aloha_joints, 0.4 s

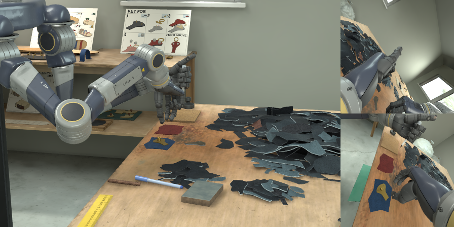R joints 15 64 -58 83 68 -80 -17, 505 40 82, 0 0 -100, 32 95 0, 27, tips 15 26 124, 24 67 125, 6 68 125, -10 40 66, -21 39 59. L joints -15 12 45 103 85 -57 22, 537 202 202, 39 -88 28, -90 -43 -7, 0, tips 67 -94 80, 23 -48 60, 5 -45 53, -12 -42 47, -30 -45 51. Torso joints 423. Base. Camera 851 -1585 532, -19 95 -25, 98 20 0
[-0.268, 0.216, 0.783, 1.791, 1.492, -0.990, 0.386, 0.00, 0.067, -0.094, 0.080, 0.023, -0.048, 0.060, 0.005, -0.045, 0.053, -0.012, -0.042, 0.047, -0.030, -0.045, 0.051, 0.264, 1.116, -1.004, 1.450, 1.187, -1.389, -0.298, 0.28, 0.015, 0.026, 0.124, 0.024, 0.067, 0.125, 0.006, 0.068, 0.125, -0.010, 0.040, 0.066, -0.021, 0.039, 0.059, 0.423, 0.000, 0.000, 0.000]

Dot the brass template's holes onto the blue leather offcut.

[-0.268, 0.215, 0.783, 1.790, 1.493, -0.990, 0.385, 0.00, 0.064, -0.095, 0.080, 0.023, -0.049, 0.057, 0.005, -0.047, 0.052, -0.012, -0.044, 0.047, -0.030, -0.045, 0.051, 0.264, 1.149, -1.005, 1.426, 1.215, -1.389, -0.305, 0.28, 0.015, 0.026, 0.124, 0.024, 0.068, 0.125, 0.006, 0.068, 0.125, -0.010, 0.040, 0.066, -0.021, 0.039, 0.059, 0.424, 0.000, 0.000, 0.000]
